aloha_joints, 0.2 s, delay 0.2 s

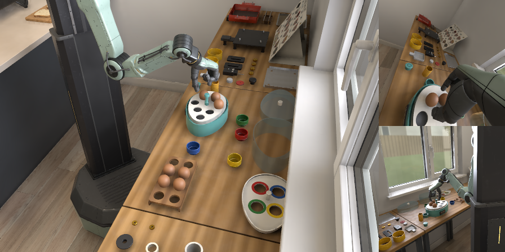R joints -31 7 116 35 -104 -52, 386 321 148, 0 0 -100, -13 99 0, 32, tips 20 21 149, 20 92 150, 8 53 89, -13 48 80. Torso joints 728. Base. Camera 1420 -423 957, -65 42 -63, 55 83 -1
[-0.535, 0.126, 2.021, 0.604, -1.807, -0.914, 0.28, 0.020, 0.021, 0.149, 0.020, 0.092, 0.150, 0.008, 0.053, 0.089, -0.013, 0.048, 0.080, 0.728, 0.000, 0.000, 0.000]

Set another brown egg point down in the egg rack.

[-0.299, 0.192, 2.012, 0.681, -1.940, -0.989, 0.28, 0.020, 0.021, 0.149, 0.020, 0.092, 0.150, 0.007, 0.052, 0.089, -0.013, 0.048, 0.080, 0.728, 0.000, 0.000, 0.000]
